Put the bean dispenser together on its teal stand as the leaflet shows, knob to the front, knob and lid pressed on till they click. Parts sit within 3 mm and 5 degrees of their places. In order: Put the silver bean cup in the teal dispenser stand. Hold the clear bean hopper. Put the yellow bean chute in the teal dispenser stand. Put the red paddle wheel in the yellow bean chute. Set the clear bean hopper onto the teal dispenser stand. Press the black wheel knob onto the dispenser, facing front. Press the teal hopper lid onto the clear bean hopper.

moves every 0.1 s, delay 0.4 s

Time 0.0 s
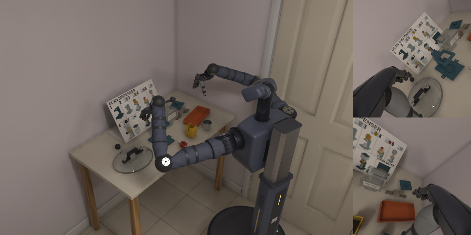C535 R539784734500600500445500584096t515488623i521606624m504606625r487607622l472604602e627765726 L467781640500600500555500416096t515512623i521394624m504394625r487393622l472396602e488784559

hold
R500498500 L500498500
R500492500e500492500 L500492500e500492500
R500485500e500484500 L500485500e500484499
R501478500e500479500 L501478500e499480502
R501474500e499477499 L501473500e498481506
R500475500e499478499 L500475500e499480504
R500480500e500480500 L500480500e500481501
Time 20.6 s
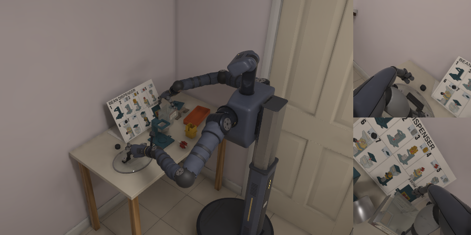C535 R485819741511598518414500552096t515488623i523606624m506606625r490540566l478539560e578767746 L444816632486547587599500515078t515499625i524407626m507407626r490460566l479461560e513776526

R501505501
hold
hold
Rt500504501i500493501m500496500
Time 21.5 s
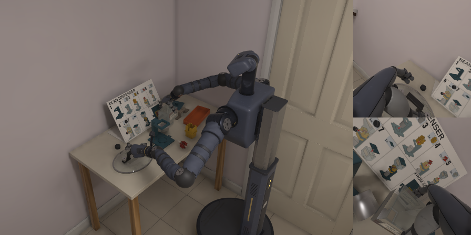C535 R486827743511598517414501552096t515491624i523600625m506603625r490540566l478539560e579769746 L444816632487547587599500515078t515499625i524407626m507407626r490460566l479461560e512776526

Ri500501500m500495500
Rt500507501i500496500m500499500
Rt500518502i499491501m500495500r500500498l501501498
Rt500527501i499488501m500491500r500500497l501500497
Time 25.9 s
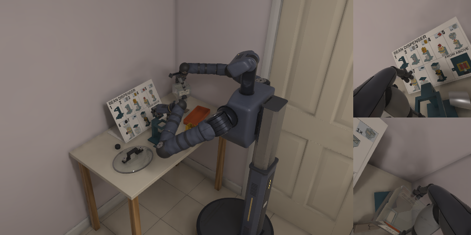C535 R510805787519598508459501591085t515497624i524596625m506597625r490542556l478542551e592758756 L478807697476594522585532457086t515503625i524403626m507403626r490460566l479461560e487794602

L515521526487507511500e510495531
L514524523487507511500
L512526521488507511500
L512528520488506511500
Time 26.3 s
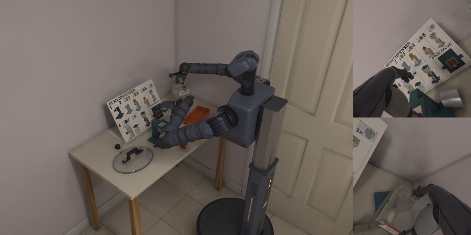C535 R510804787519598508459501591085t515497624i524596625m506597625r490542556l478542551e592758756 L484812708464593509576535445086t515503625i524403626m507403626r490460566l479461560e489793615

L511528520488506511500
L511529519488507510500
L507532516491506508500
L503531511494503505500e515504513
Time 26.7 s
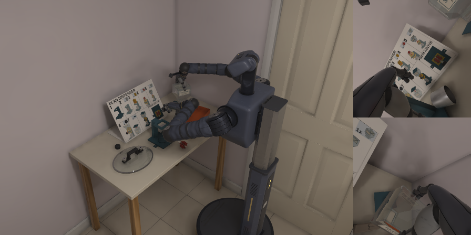C535 R510805787519598508459501591085t515497624i524596625m506597625r490542556l478542551e592758756 L489822717449586495564534431086t515503625i524403626m507403626r490460566l479461560e495792627

R500499499 L501520505
L500506501500501500500
L500501499
hold
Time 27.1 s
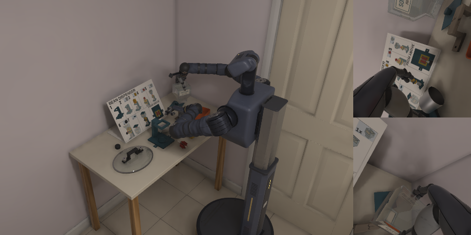C535 R510805787519598508459501591085t515497624i524596625m506597625r490542556l478542551e592758756 L492837725436576486553530421086t515503625i524403626m507403626r490460566l479461560e504794638

hold
hold
hold
hold
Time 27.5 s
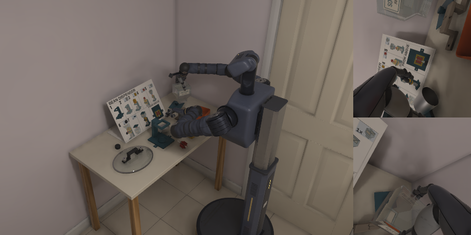C535 R510805787519598508459501591085t515497624i524596625m506597625r490542556l478542551e592758756 L492839726436576486552530420086t515503625i524403626m507403626r490460566l479461560e505794639

hold
L492510498498499500500t500496500i500504500m500504500
L484520497497498500500
L482524496498498500500t500496500i500504500m500504500
L485521496t500496500i500504500m500504500
L489516496i500504500m500505500
L492511497t500496500i500504500m500505500
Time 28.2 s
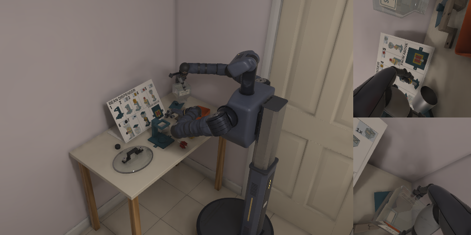C535 R510805787519598508459501591085t515497624i524596625m506597625r490542556l478542551e592758756 L489843725437576484554528420079t515500625i524406626m506406626r490460566l479461560e505795638

L496506499t500497500i500504500m500505500
Lt500497500i500504500m500505500
Lt500497500i500504500m500505500
Lt500497500i500504500m500505500
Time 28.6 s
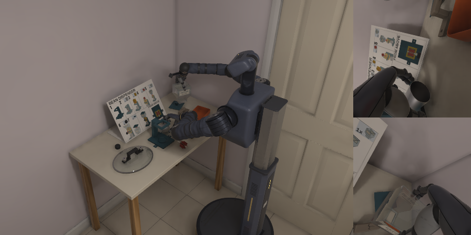C535 R510805787519598508459501591085t515497624i524596625m506597625r490542556l478542551e592758756 L483850723437575483554527421071t515496625i524411626m506411626r490460566l479461560e506797637

Lt500497500i500505500m500505500
Lt500496500i500505500m500506500
Li500505500m500500499
Lt500496500i500505500m500499500
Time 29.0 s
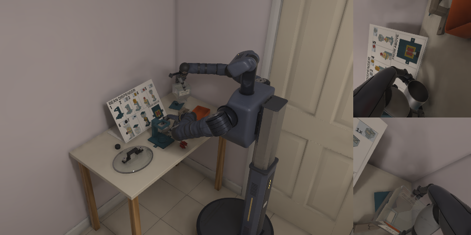C535 R510805787519598508459501591085t515497624i524596625m506597625r490542556l478542551e592758756 L483851723437575483554528421063t515493625i524415626m506417626r490460566l479461560e506797637

Lt500496500i500505500
Lt500499500i500501500m500501500
Lt501494499i500503499m500504499r500500499l500499499
Lt501488499i499505499m500506499r500500497l501500497
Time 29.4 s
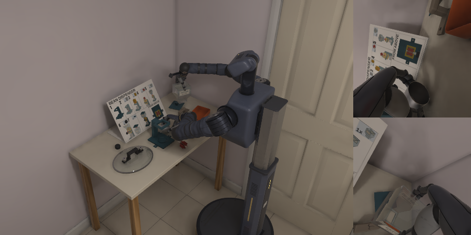C535 R510805787519598508459501591085t515497624i524596625m506597625r490542556l478542551e592758756 L483851723437575483554528421054t515490625i524421626m506420625r490460566l479461560e506797637

Lt501486499i499507499m500507499
Lr500500497l501500497
Lt501485498i499510499m500508498r500500497l500500497
hold
Lm500507499r499500497l500500498
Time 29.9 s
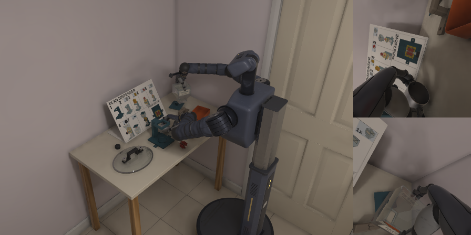C535 R510805787519598508459501591085t515497624i524596625m506597625r490542556l478542551e592758756 L483851723437575483554528421051t515488624i524422625m506421625r490460564l479461558e506797637

Lr499500497l500499498
hold
L500497499
L500487500r500499498l500499498
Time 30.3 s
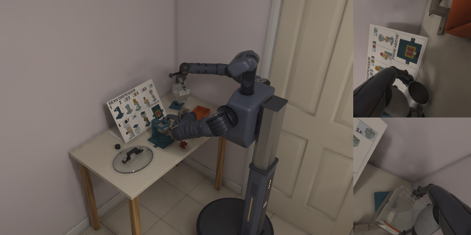C535 R510805787519598508459501591085t515497624i524596625m506597625r490542556l478542551e592758756 L483851723437575483554528421050t515488624i524423625m507423625r490460560l479461554e506797637

L501476500e490490500
Re500496501 L506464498e487486499
L514457494t500485498r500498499l500499499e487487498
L525458490502499498500e490491497
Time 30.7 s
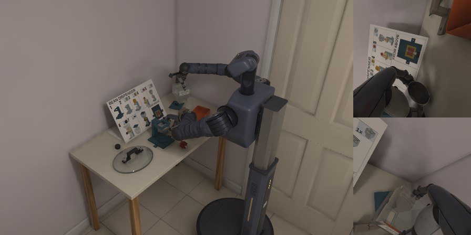C535 R510805787519598508459501591085t515497624i524596625m506597625r490542556l478542551e592758756 L483849723437575483554528421050t515488624i524423625m507423625r490460558l478460552e505797637

L534463486504498496500
L537472483508497493500
L538478483512497490500
L538484482514496488500
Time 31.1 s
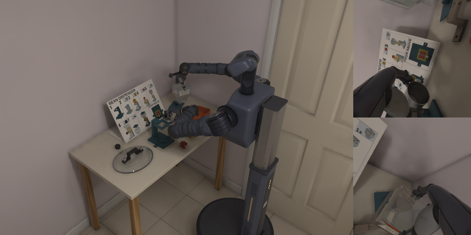C535 R510805787519598508459501591085t515497624i524596625m506597625r490542556l478542551e592757756 L489832721437576484555528421050t515488624i524423625m507423625r490458556l478459551e500792636

L539486482514496488500e506514492
L538488480514496488500e507514492
L537490477514496488500e509517489
L532492471514496488500e508519483
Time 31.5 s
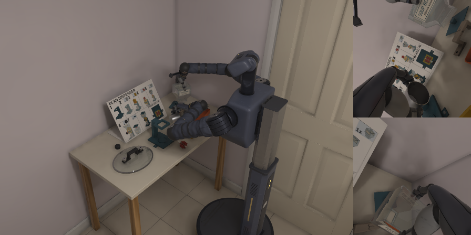C535 R510805787519598508459501591085t515497624i524596625m506597625r490542556l478542551e592757756 L506822715449586495562533428050t515488624i524423625m507423625r490457556l478458550e500796632

L525494465514496488500e504520475
L509498459514496487500e496518460
L494502456514496487500e489514445
L480505458514496488500e485508433
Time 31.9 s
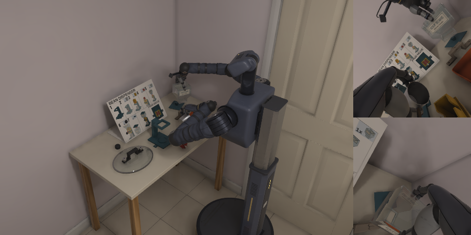C535 R510805787519598508459501591085t515497624i524596625m506597625r490542556l478542551e592757756 L521818705464593512571535439050t515488624i524423625m507423625r490457556l478458550e503802627

L472508462514496488500e485500426
L468509466514496488500e486491423
L466509469514496488500t502484498e489483422
L464509470514496488500e493475424
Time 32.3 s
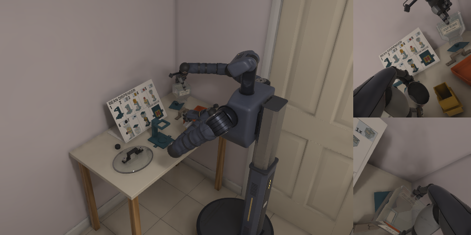C535 R510805787519598508459501591085t515497624i524596625m506597625r490542556l478542551e592757756 L521818689480593531580533451050t514488624i524423625m507423625r490457556l478458550e499808604

L463510471514496488500e497468428
L463510472514497488500e501464435
L463511473515497489500e504463444
L462512476515496489500
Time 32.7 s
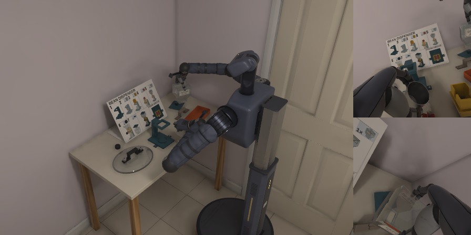C535 R510805787519598508459501591085t515497624i524596625m506597625r490542556l478542551e592757756 L507822676494587549588527462050t515488624i524423625m507423625r490457556l478458550e495802571

L461514480514496488500
L461516489514497488500
L463519499515497488500
L472521515515496488500
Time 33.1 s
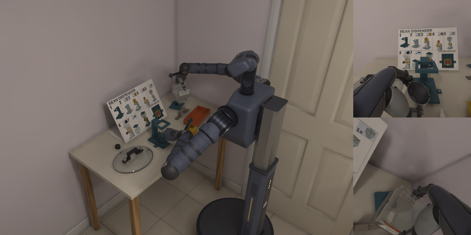C535 R510805787519598508459501591085t515497624i524596625m506597625r490542556l478542551e592757756 L491827665505575566594519472050t515488624i524423625m507423625r490457556l478458550e496787547

L483521530513496488500
Rt502525501i500485501m499488500r500501500 L495517543510497492500e504539536
L502513550506498496500e501535542
L507510547e500528541
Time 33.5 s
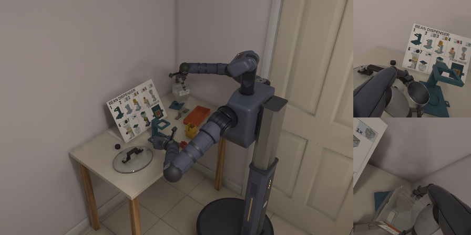C535 R510804787519598508459501591085t515497624i524596625m506597625r490542556l478542551e592757756 L477833663513559579597508478050t515488624i524423625m507423625r490457556l478458550e499784542

L508508539e500521536
L507506529500500500500e500514528
L505503521e500509520
L503501511
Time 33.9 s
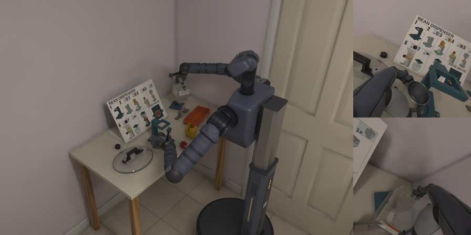C535 R510805787519598508459501591085t516497624i524596625m505596626r490543556l478542551e592757756 L475840684516547587598500482050t515488624i524423625m507423625r490457556l478458550e501802560

Rt500525500
hold
hold
hold
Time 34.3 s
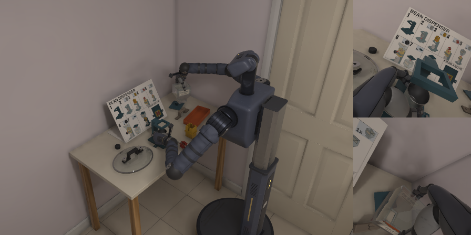C535 R510805787519598508459501591085t516497624i524596625m505596626r490543556l478542551e592757756 L477842693516547587598500482050t515488624i524423625m507423625r490457556l478458550e501806568

L499503500
L498506500
L499508499
L500508499
L500505500
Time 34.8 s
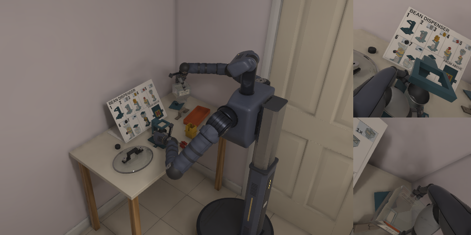C535 R510805787519598508459501591085t516497624i524596625m505596626r490543556l478542551e592757756 L477843694516547587598500482050t515488624i524423625m507423625r490457556l478458550e501807569

hold
hold
hold
Lt501492500i500504500m500504499
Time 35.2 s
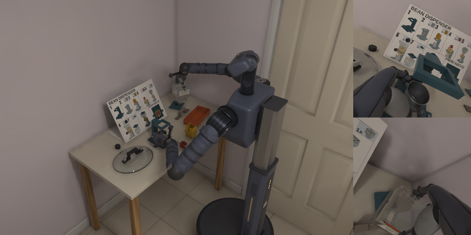C535 R510805787519598508459501591085t516497624i524596625m505596626r490543556l478542551e592757756 L477846694516547587598500482050t515488624i524423625m507423625r490457556l478458550e502808569

Lt499500500i500501500m500501500
L500499500t500502500i500499500m500498500
Rt499525501m500488500 Lt500502500i500497500m500497500
Lt500503500i500496500m500496500
L500499498t500507500i500491500m500491500r500501502l500501501
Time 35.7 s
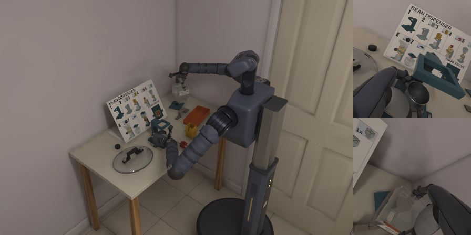C535 R510805787519598508459501591085t516497624i524596625m505596626r490543556l478542551e592757756 L477846694516547587598500482050t515488624i524423626m507423625r490457556l478458550e502808570

L499498492t500514500i500484500m500484500r500503503l501502505
L498497485t500510500r500502506l501501504
L496494473r500501504l501502504
L497491463499500500500r500500503l500501504e496479467
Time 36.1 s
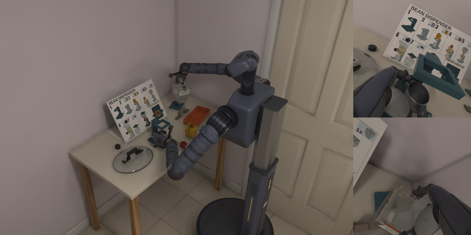C535 R510805787519598508459501591085t514496624i524596625m506596626r490543556l478542551e592757756 L477845694516547587598500482058t515491624i524419626m507419625r490457556l478458550e502808569

L505484460495502502500r500500502l500501504e490468464
Rt502525501 L515478464491505504500r500500502l500499503
L525476475487507506500r500500502l501500502
L532476487485508508500r500500502
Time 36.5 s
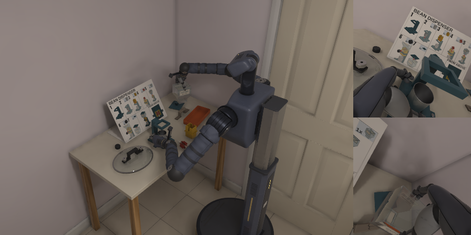C535 R510805787519598508459501591085t514496624i524595625m506596626r490543556l478542551e592757756 L475844685516547587598500482084t515503624i524404626m507404625r490460561l479461555e502803559

L537477496484508508500r500500502
L539478502483508508500r500500502
L539480508483509508500
L539482514483509507500e484508538
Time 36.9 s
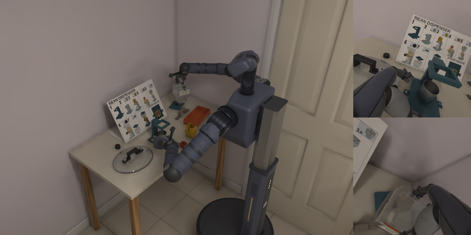C535 R510804787519598508459501591085t515496624i524595625m506596626r490543556l478542551e592757756 L483835671518561578597503475084t515503624i524404626m507404625r490460564l479461559e496789550

L537486520483509507500e484512552
L535489527483509508500e487516565
L531492533484509508500e491514574
L527496537484509508500e496509577
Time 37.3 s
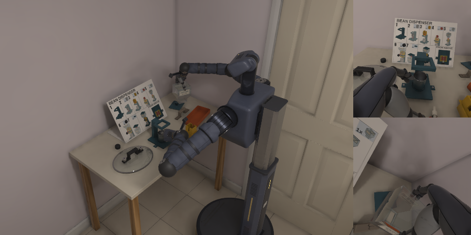C535 R510804787519598508459501591085t515496624i524595625m506596626r490543556l478542551e592757756 L499827672517579558593507463084t515503624i524404626m507404625r490460566l479461560e490789560

L523499539484508508500e502503577
L521501541484508508500e507497574
L520504541484508508500e512493570
Rt502525501i498485501 L519506540484508508500e516491564
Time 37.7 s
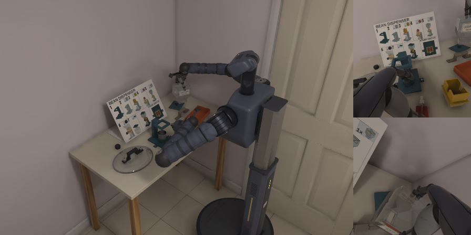C535 R510805787519598508459501591085t515496624i524595625m506596626r490543556l478542551e592757756 L513823683514592536586507450084t515503624i524404626m507404625r490460566l479461560e486794589

L517512535488506506500e518495550
L513516528492504504500
L507512515
L502504504
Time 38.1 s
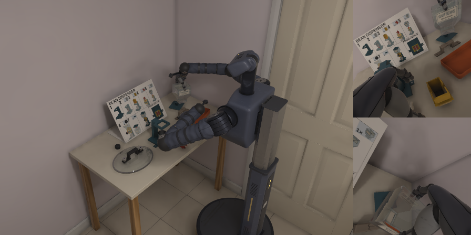C535 R510805787519598508459501591085t515496624i524595625m506596626r490543556l478542551e592757756 L522825700505599511579503439084t515503624i524404626m507404625r490460566l479461560e491792620

hold
hold
L500511500500500500500t500496500i500503500m500504500
L500521501t500495500i500504500m500505500
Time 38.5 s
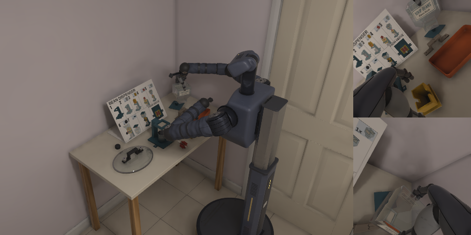C535 R510805787519598508459501591085t516496624i523596625m505596626r490543556l478542551e592757756 L526830709500600500576500435084t515503624i524404626m507404625r490460566l479461560e495792629

L500523500m500505500
L500518500t500496500i500504500m500505500
L500511499t500496500i500504500m500505500
Lt500496500i500504500m500505500
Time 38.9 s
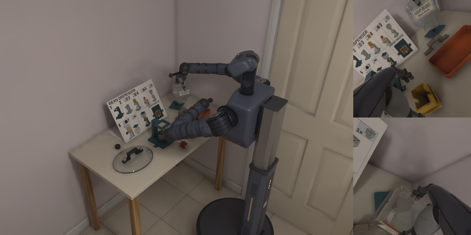C535 R510804787519598508459501591085t516496624i523596625m505596626r490543556l478542551e592757756 L526832709500600500576500435082t515502624i524405626m507405625r490460566l479461560e496792629

Lt500496500i500504500m500505500
Rt500526501i500485501m500489499 Lt500496500i500504500m500505500
Lt500496500i500504500m500505500
Lt500496500i500504500m500505500
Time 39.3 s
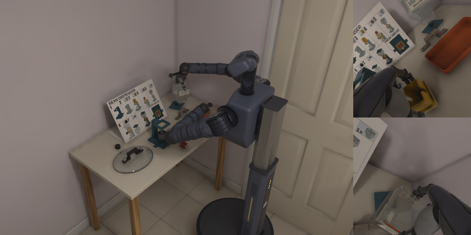C535 R510805787519598508459501591085t516496624i523596625m505596626r490543556l478542551e592757756 L526840709500600500576500435069t515495624i524411626m507412625r490460566l479461560e497796627

Lt500496500i500504500m500505500
Lt500496500i500504500m500501500
Lt500501500i500505500
Li500505500
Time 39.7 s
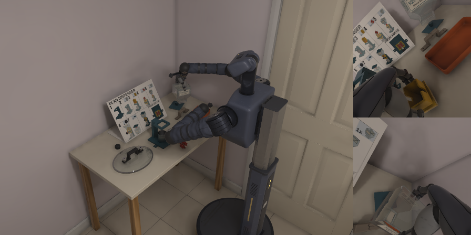C535 R510805787519598508459501591085t516496624i524595625m506596626r490543556l478542551e592757756 L526840709500600500576500435059t515491624i524415626m506418625r490460566l479461560e497796627

Lt500495500i500502500m500504499
Lt501482498i499505499m500508498r500500498l500499498
Lt502472496i499509498m500512497r500500497l501500497
Lt502472495i499512498m499513497l501500497
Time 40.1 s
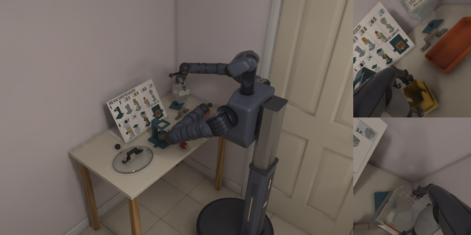C535 R510805787519598508459501591085t515496624i524595625m506596625r490543556l478542551e592757756 L526840709500600500576500435056t515490625i524419626m506419626r490460566l479461560e497796627

Lt502472495i499514498m499515497r500500497l501500497
Lr500500497
Lr500500497l500500498
Lr500500497l500500498
